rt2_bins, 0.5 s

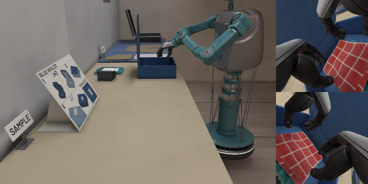R 541 -64 134, 26 -1 -97, 91 33 24, 40, tips 15 19 124, 21 74 125, 4 75 125. L 558 45 133, 26 0 -97, -90 35 -24, 40, tips 15 -19 124, 21 -74 125, 4 -74 125. Base. Camera 676 1839 503, 4 -94 -34, -100 -4 -2

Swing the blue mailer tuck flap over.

0 128 128 144 128 128 128 140 128 128 128 128 129 128 128 129 128 128 128 145 128 128 128 138 128 129 128 128 127 128 128 126 128 128 128 128
